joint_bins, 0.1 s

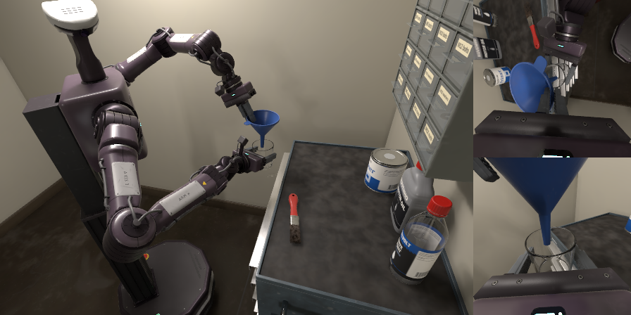R joints -29 68 1 128 4 -12 -122, 524 -245 90, 90 36 -24, 37 -93 0, 76. L joints 116 -5 -93 75 -66 14 -148, 497 -206 222, 25 -37 -89, -50 74 -45, 8. Torso joints 782. Camera 117 -932 636, 32 75 -57, 89 -45 -9

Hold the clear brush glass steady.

128 128 128 128 128 128 128 152 123 129 125 132 131 123 130 13 128
